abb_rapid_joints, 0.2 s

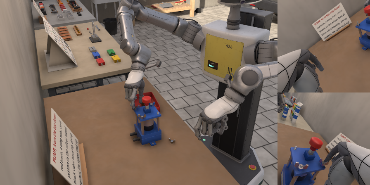R joints 111 58 -106 101 -107 28 -117, 665 -56 140, 16 22 -96, 89 39 24, 42, tips 12 11 130, 16 92 131, 7 47 80, -11 44 71. L joints 108 84 -105 117 85 -44 40, 650 309 173, 0 0 -100, -94 34 0, 41, tips 13 -11 130, 17 -90 131, 7 -47 80, -11 -43 71. Torso joints 615. Camera 1304 718 785, -55 -66 -51, -75 66 -5
T_ROB_R: MoveAbsJ [110.6,58.3,-105.6,101.1,-106.8,28.4,-117.4], vmax, fine, tool0;
T_ROB_R: g_MoveTo 42.3;
T_ROB_R: Set_thumb [12.4,10.8,130.0];
T_ROB_R: Set_index [15.8,91.9,131.5];
T_ROB_R: Set_middle [7.0,46.7,80.3];
T_ROB_R: Set_ring [-10.6,43.6,71.2];
T_ROB_L: MoveAbsJ [108.0,84.4,-104.7,117.4,84.7,-44.4,39.9], vmax, fine, tool0;
T_ROB_L: g_MoveTo 40.9;
T_ROB_L: Set_thumb [12.6,-11.4,129.7];
T_ROB_L: Set_index [16.5,-90.5,131.4];
T_ROB_L: Set_middle [6.7,-46.6,80.3];
T_ROB_L: Set_ring [-10.6,-43.4,71.0];
Set_torso [615.1];

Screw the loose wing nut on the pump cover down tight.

T_ROB_R: MoveAbsJ [110.6,58.9,-105.6,101.6,-106.8,28.4,-117.6], vmax, fine, tool0;
T_ROB_R: g_MoveTo 41.3;
T_ROB_R: Set_thumb [11.9,10.8,129.9];
T_ROB_R: Set_index [16.1,90.6,132.0];
T_ROB_R: Set_middle [7.0,46.7,80.4];
T_ROB_R: Set_ring [-10.6,43.6,71.3];
T_ROB_L: MoveAbsJ [108.3,83.7,-104.6,118.8,81.9,-45.6,45.1], vmax, fine, tool0;
T_ROB_L: g_MoveTo 34.8;
T_ROB_L: Set_thumb [14.6,-16.4,124.7];
T_ROB_L: Set_index [16.5,-85.5,126.4];
T_ROB_L: Set_middle [6.7,-46.6,80.4];
T_ROB_L: Set_ring [-10.6,-44.2,70.6];
